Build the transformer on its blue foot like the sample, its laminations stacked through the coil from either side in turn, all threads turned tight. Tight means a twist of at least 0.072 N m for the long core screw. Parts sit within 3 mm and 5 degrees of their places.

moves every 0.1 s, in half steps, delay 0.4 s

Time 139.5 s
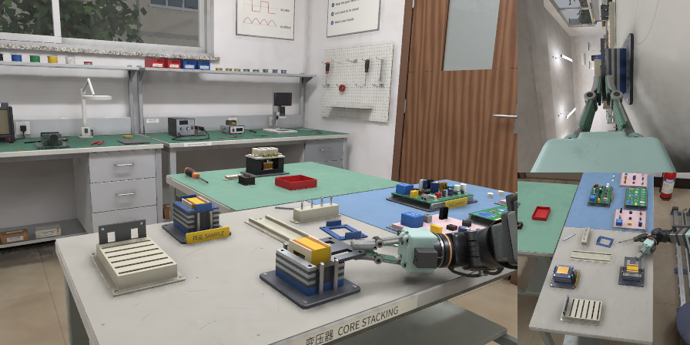C511 R546568439400500497500600501005e603557418

R486498491
R486498491
R487498490
R489500491
R489500491
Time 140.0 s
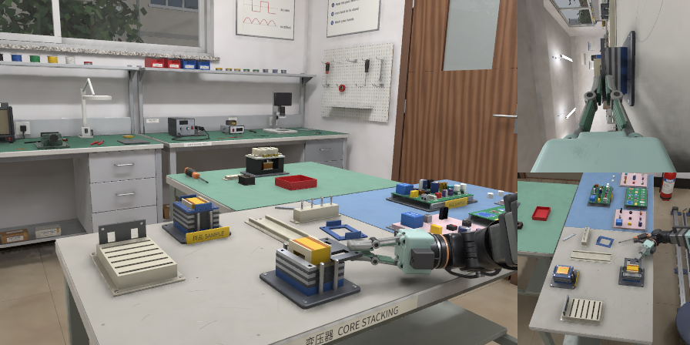C511 R544568438400500497500600501005e601557417

R487500493
R486500491
R486500491
R486502491
hold
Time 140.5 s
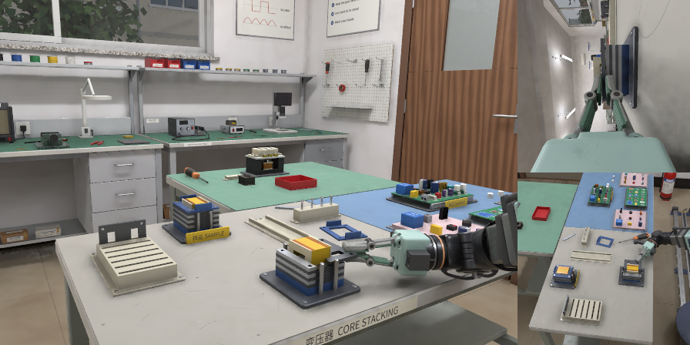C511 R541568436400499497499600501005e599557416

hold
hold
hold
R500500500500500500510
R500500500500500500507
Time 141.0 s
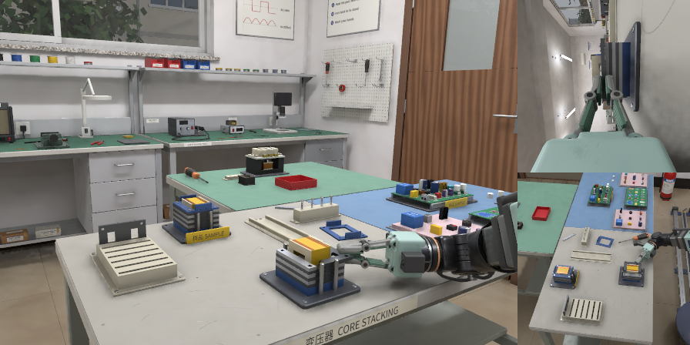C511 R539569434400499497499600501005e597557414

hold
hold
hold
hold
hold
hold
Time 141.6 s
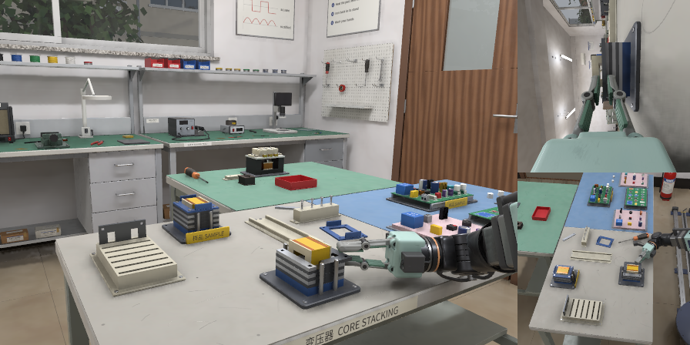C511 R539568434400500497500600501013e597557414

R515500510
R529498519501502499500
R536488535507502496500
R532476544514500492500
R522460560529494484500
R511450572541488474521
R501444591552482464500
R494444606557478456500
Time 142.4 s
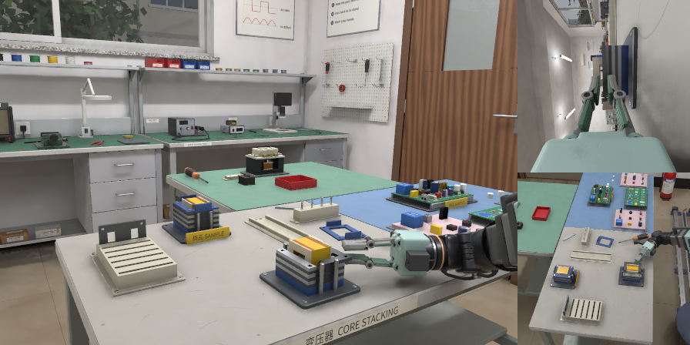C511 R542568437400500498500600502013e600556416

R488446623559474452500
R481452635559472449500
R475460647556472449500
R470468654553470449500
R469478658548470448500
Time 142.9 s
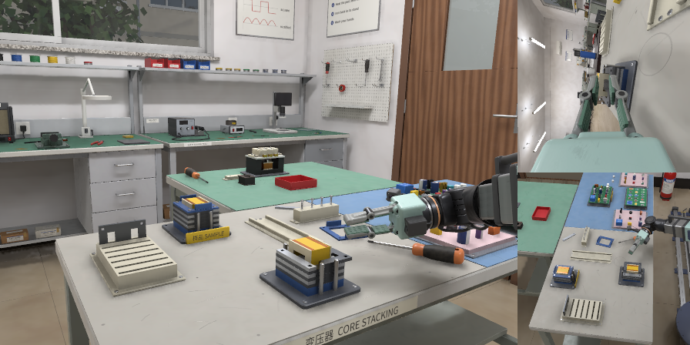C511 R545559452402521492517594529026e601540432

R468488659543470447500
R466498661539472448500
R465506662536472448500
R463516661531472448500
R463524661529472447500
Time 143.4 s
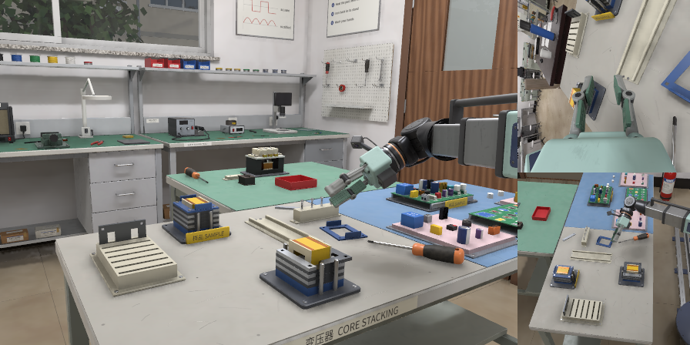C511 R540551481419558488537565566034e589517463

R463532658526470447500
R465538656525470445500
R465546651521470444500
R465552645519470445500
R468554631515472449500
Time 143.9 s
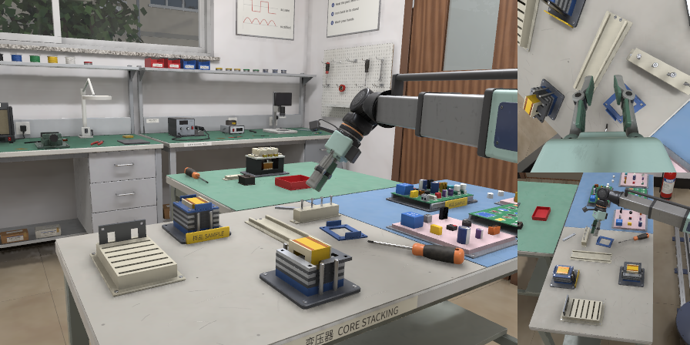C511 R534553513448585491539532586034e568505493

R471552614512476458500
R479544590508484468500
R483536566505490479500
R491522539503494489500
hold
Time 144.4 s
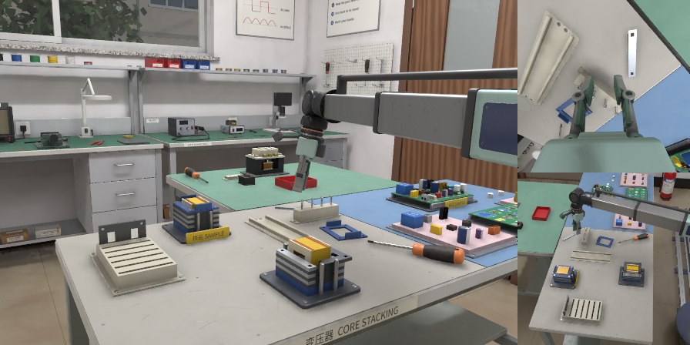C511 R527562543484599497527507596034e543506521

hold
hold
hold
hold
hold
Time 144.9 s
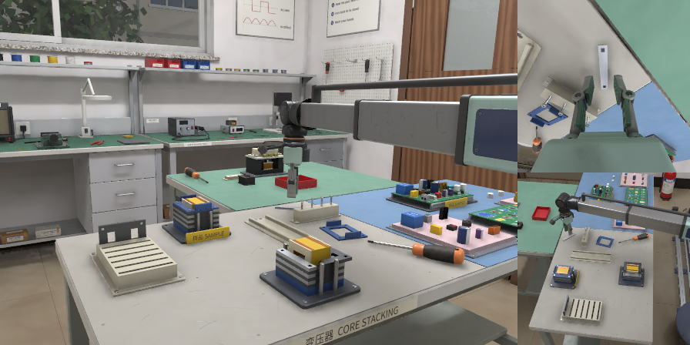C511 R524569556500600500519500598034e532511533

R497522500
R497542500
R497558500
R497556500
R499540499
hold
R500508500
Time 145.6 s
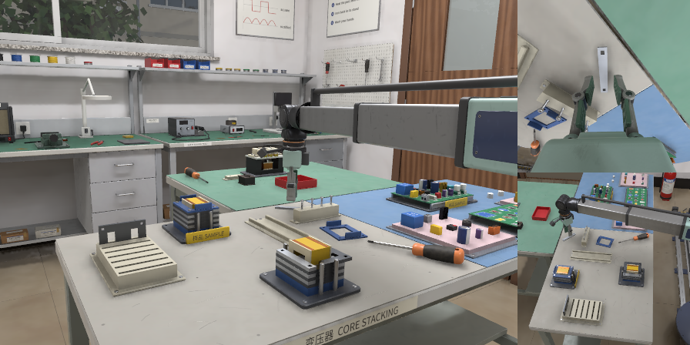C511 R524572556500600500519500598034e532514533

R500502500500500500475
hold
hold
hold
hold
